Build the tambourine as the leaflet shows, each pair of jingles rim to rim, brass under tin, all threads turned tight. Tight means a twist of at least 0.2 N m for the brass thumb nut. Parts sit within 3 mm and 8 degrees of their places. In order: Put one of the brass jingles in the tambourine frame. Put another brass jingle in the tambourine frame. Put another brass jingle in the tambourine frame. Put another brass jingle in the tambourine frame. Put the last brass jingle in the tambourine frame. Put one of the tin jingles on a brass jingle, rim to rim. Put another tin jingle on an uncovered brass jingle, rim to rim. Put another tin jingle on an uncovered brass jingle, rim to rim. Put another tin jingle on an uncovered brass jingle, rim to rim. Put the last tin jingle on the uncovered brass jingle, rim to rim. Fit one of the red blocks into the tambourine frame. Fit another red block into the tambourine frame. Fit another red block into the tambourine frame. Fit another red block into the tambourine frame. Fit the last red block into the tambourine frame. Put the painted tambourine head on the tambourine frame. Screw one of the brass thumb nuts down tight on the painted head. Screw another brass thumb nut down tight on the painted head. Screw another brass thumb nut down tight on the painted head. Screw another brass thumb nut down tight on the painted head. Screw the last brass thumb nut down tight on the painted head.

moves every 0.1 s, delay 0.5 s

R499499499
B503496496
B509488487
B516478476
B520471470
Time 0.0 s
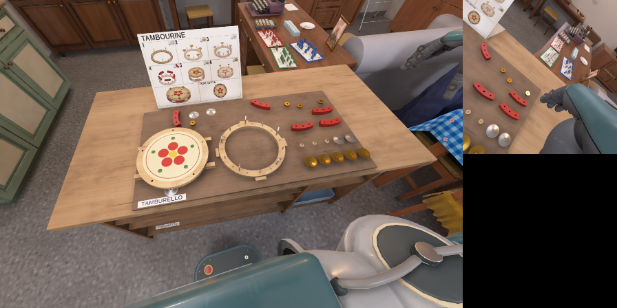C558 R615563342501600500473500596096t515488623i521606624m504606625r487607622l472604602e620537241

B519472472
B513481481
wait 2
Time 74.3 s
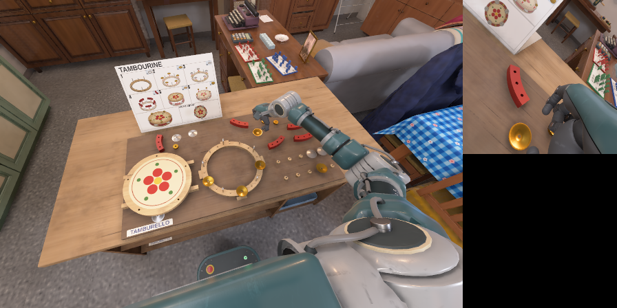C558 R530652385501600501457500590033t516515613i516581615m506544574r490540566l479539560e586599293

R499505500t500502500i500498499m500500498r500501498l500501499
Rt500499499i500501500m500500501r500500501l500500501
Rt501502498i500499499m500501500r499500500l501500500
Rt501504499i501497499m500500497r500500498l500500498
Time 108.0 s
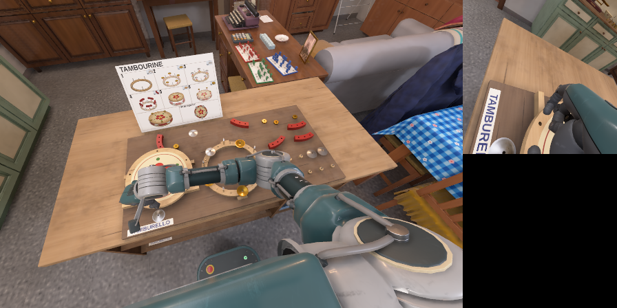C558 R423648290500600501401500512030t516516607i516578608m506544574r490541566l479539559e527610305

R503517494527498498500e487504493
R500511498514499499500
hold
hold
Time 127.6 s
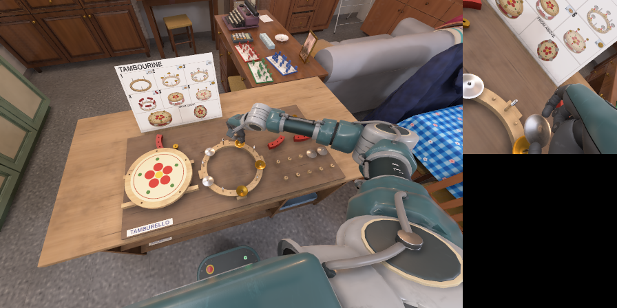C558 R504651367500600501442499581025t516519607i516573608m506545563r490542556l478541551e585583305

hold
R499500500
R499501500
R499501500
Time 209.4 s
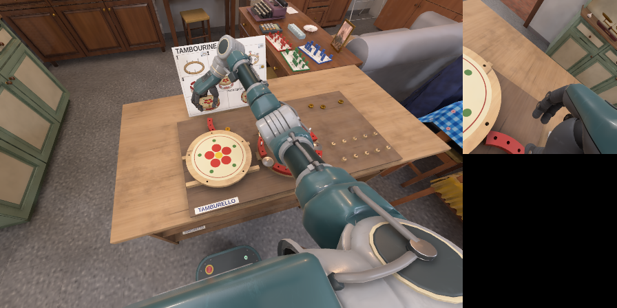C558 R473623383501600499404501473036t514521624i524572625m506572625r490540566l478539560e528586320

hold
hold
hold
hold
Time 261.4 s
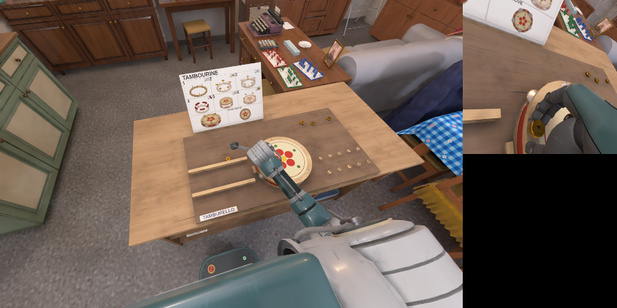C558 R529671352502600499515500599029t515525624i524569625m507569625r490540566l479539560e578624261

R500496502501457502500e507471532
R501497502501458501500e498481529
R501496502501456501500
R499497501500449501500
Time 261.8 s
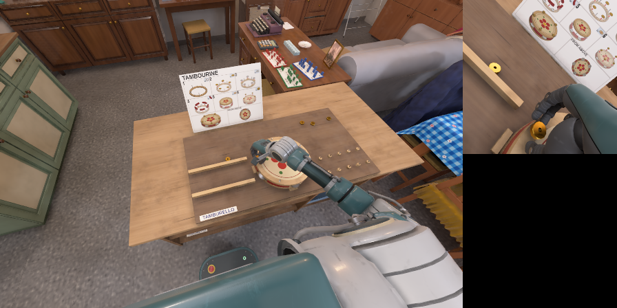C558 R528672352502600500441502580029t515525624i524569625m507569625r490540566l479539560e595605273

R499497501500443501500
R499498502500440501500
R499498501500440501500
R499498501499440500500
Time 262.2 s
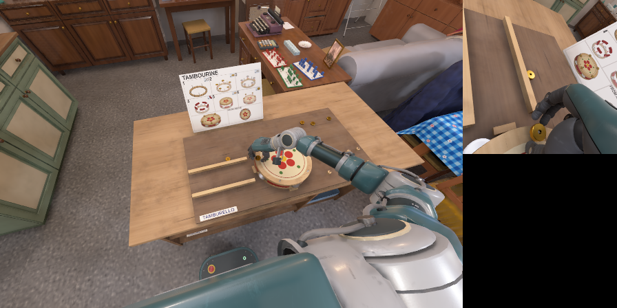C558 R529671352502600500408502540029t515525624i524569625m507569625r490540566l479539560e597598281

R499498500500440499500
R499498500500439499500e456489534
R500498500500443499500
R500498501500453499500
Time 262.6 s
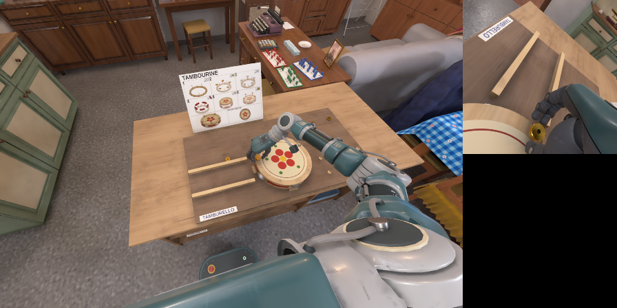C558 R529672352501600501405501468029t515525624i524569625m507569625r490540566l479539560e585600293

R500499500500467499500
R500499500501483499500
R500499500501494499500
R499498500
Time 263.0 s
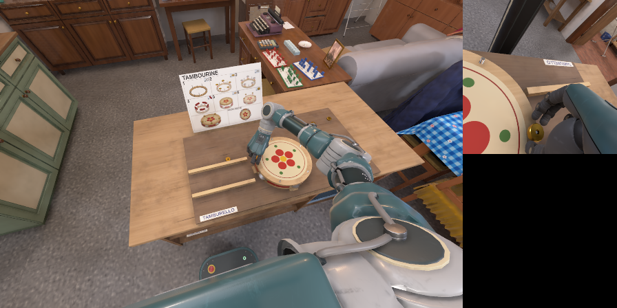C558 R529672351500600500460500408029t515525624i524569625m507569625r490540566l479539560e569598306

hold
hold
hold
Rt500504500i499496500m500497500
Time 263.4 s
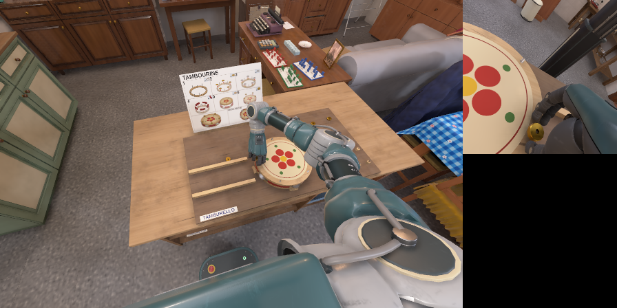C558 R529671352500600500508500400029t515525624i524569625m507569625r490540566l479539560e562596311

R500499499500501500500t500505500i499495500m500496500
Rt500505500i500495500m500496500
R500500498500502500500t500502500i500496500m500495500
R499500498500505500500t501508498i500497499m499497499l500500499
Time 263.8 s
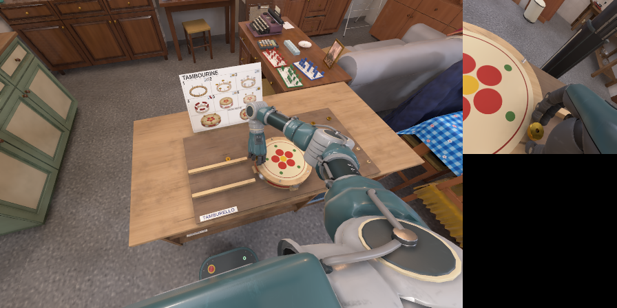C558 R529671352500600501509500400029t515525624i524569625m507569625r490540566l479539560e561596311

R500499498500510500500t502517494i499493497m499494497r500500497l501500497
R500499499500521500500t502520493i499493497
R500498499500532500500t502518494i499492498m500492497r500500497l501501497
R500498498500545500500t502518495i498491498m500491497r500500497l501500497
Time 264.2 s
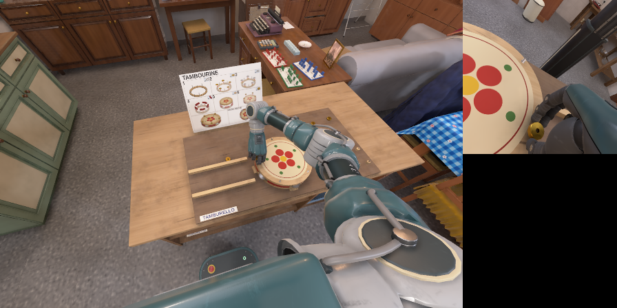C558 R529671352500600500508500400021t515528625i524564625m507565625r490540566l479539560e561596311

R499497498500555500500t503520493i498490497m500489496l500500498e534506478
R499497498500560500500t503521493i498489497r500500497l500500498
R499498498501561500500t503523492i498489496m499488495l500500498
R499498498501561500500r500501497l500501498
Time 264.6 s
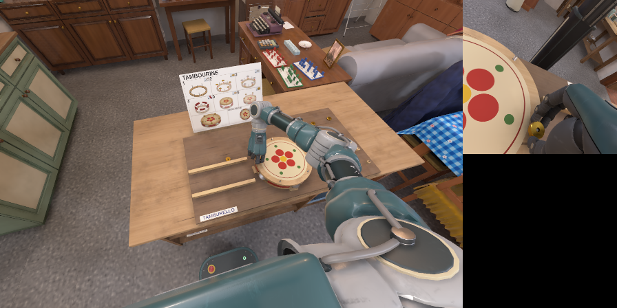C558 R529671352501600500481500402017t515532623i524563625m506564625r490540563l479539557e564597309

R498497499501561500500t503520493i498491497m499490496l500501498e543497462
R499497500501558500500t503518494
R499497500501554500500t503517495i499492498m500491497r499501499l500501499
R500498499501550501500t503516495i499492498m500492497e523494473
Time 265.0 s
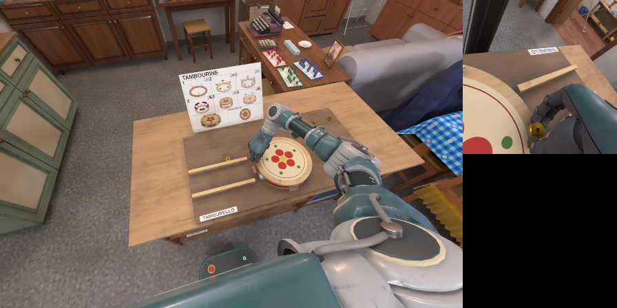C558 R529671352501600500417501444017t514531624i524562625m506564625r490540559l479540554e579600298

R499498499501547501500r500501499l500501499e512509469
R499498499501545500500t502513496i499493498m500493497r500501499e498528463
R499499498501546499500t502512497e487538461
R500499498501547499500i499494498r500501499
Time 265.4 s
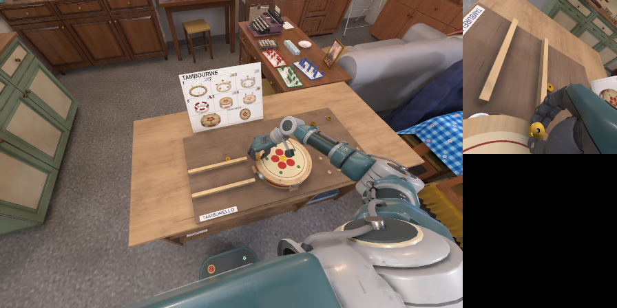C558 R529671352502600500401502511017t514531624i523562625m506564625r490541557l479541552e591599288

R499499499501549499500t501511497i499495498m500494498
R499499500501554499500t501510497
R498499500501559499500m500495498
R498499499500562498500t501511497
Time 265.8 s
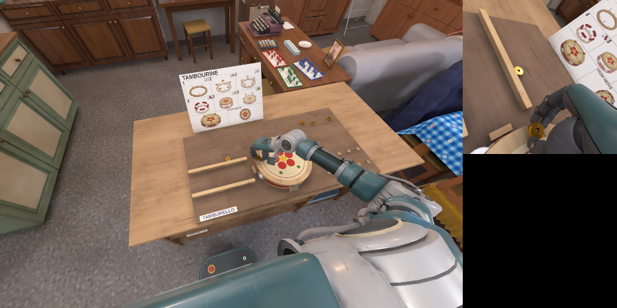C558 R529671352500600499427501569017t515531624i524562625m506564625r490542556l478542551e597602276

R498499499500562498500t502513496i499494498m499494497
R498499499500562498500t502514496m499493497e425523510
R498499499500562499500t502515495e440510524
R498499499500561499500t502516495i498493498m500493497e448501534
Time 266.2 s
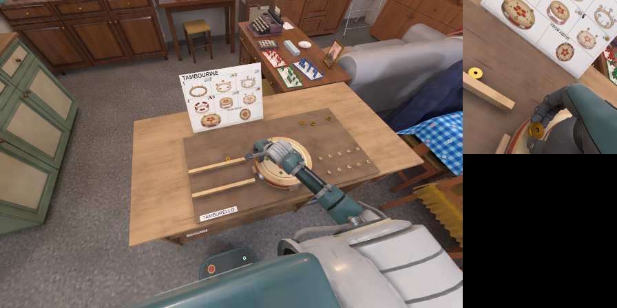C558 R529671352500600500489500599018t515530624i524562625m507564625r490543556l478542551e585619263

R499499499499561499500t502516495m500492497
R498499498499561499500t502517495i498492498e443490536
R498499498499560499500t502518495e441485535
R499499499500557499500e434478532
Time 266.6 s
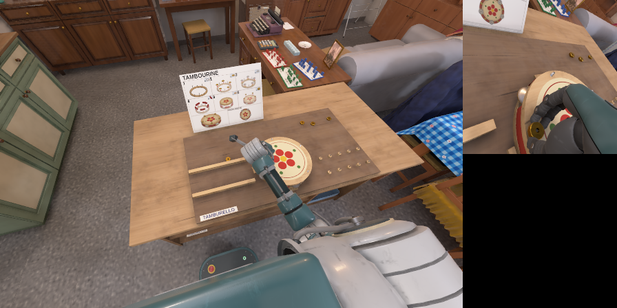C558 R529671352500600500567500574017t515531624i524562625m506563625r490543556l478542551e557633260

R499500499499553499500t502517495i499493498e433472531
R499500498499544499500t503516495i499495498m500493497e448470530
R499499499499534500500t503514496m500494498e468474527
R500499499500520500500t503512496i499495498
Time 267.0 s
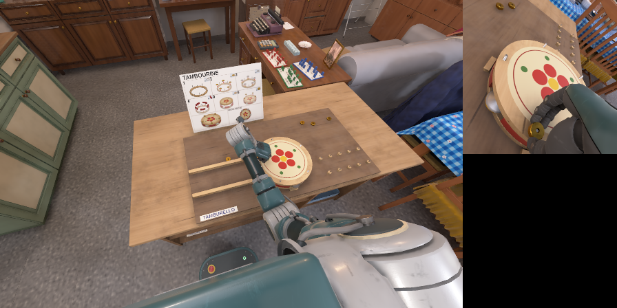C558 R529671352500600501600500499017t515531624i524562625m506563625r490543556l478542551e536632272

hold
Rt502513496
Rt502517495i499493498m500492497
Rt502519494i498492497m499491496
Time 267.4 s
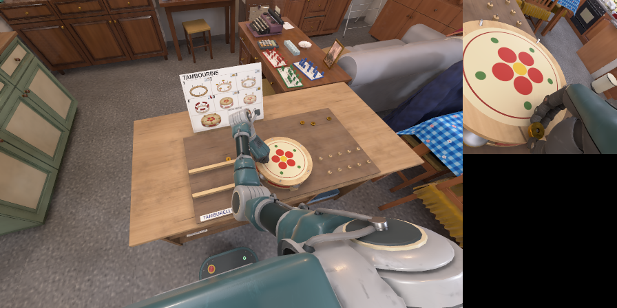C558 R529671351501600499577499436017t514531624i524562625m506563625r490543556l478542551e512622283

hold
hold
Rt503519494i499491498
Rt503520493m500491496
Ri499491497m500490496
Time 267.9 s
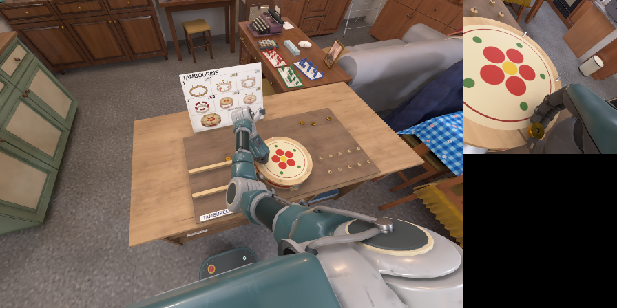C558 R529671351501600499569499428017t515531624i524562625m506563625r490543556l478542551e508618287

Rt502520494m500491497
Rt502518494i498492497
Rm500492497
Rt501509498i499496499m500496499
R500498498500499500500t500501500i501500500m500500499
R500498498500495500500t500499500i501501500m500501500
R499499498500490500500t500499500i500502500m500502500e505506493
R499499498500481500500t500499499i500502500m500502500e514513486
R499499498500469500500t500498500i500503500m500503500e529522479
R499499498501457500500t500497500i500503500e547527473
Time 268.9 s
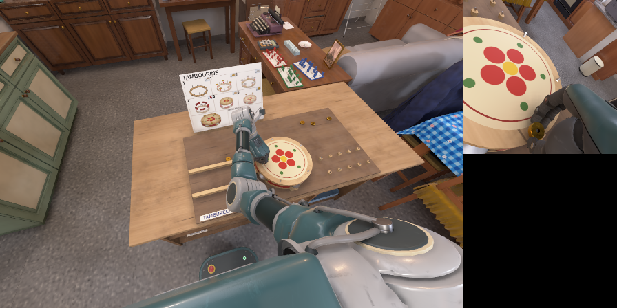C558 R529671351501600499569499428018t515530624i524562625m506564625r490543556l478542551e508619287

R499500497500447500500t500497500i500503500m500502500r500500501l500500501e558526469
R499500497500442500500i500502500r500499504l500499504
R499500498500440500500i500502500m500501500r500497505l500499503e556516466
R499499499500439500500r500498506l501498505e563509470
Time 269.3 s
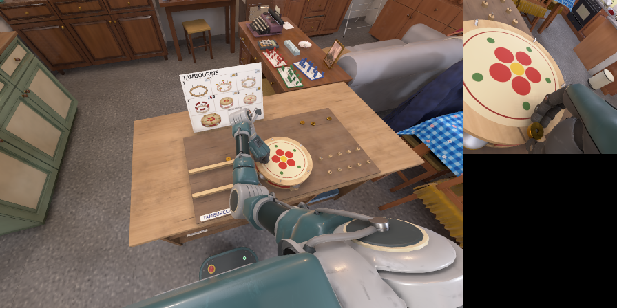C558 R529671351501600499585499448023t515527624i524565625m506566625r490543556l478542551e514624282

R500499499500439500500m500501500r500500504l500500503e572501476
R501499500500440501500r500500504l500500503
R501499500500440501500l500500502e573484485
R501498500501440502500r500500502
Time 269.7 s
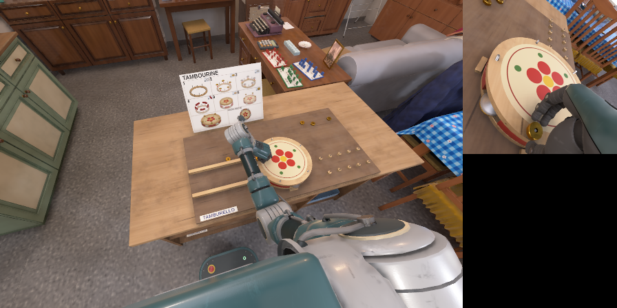C558 R529671351501600499599499510029t514524624i524568625m506568625r490542558l478541553e530632272

R501497501501439502500
R501496502501440502500r500500501l501500501e569455514
R501496503500441501500
R501497502500445501500l500499501
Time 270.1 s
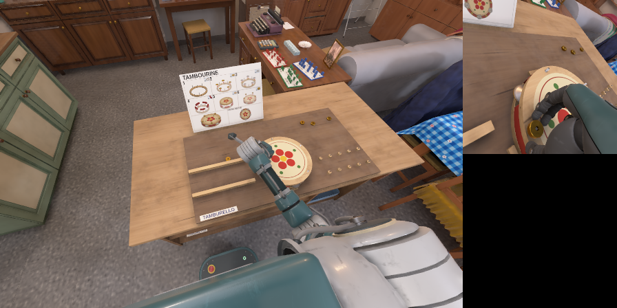C558 R529671351502600499559500581030t514524624i524569625m506569625r490540564l478540557e556633262

R500496502500449502500l500499501
R499496502500453502500e521456536
R500496503501457502500e509467533
R501496503501459502500e499480527
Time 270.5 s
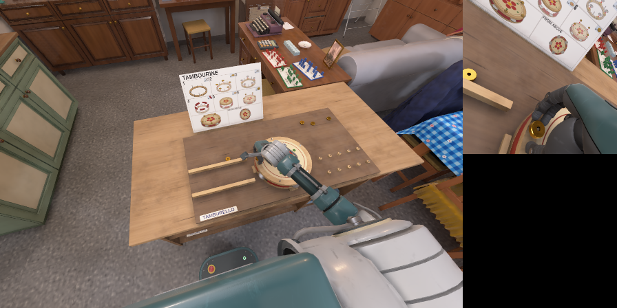C558 R529671352502600499470501595030t515524624i524569625m506569625r490540566l479540559e589615266

R500497502500459502500e489495523
R499497501500454501500
R499498500500446501500
R499497501500441501500
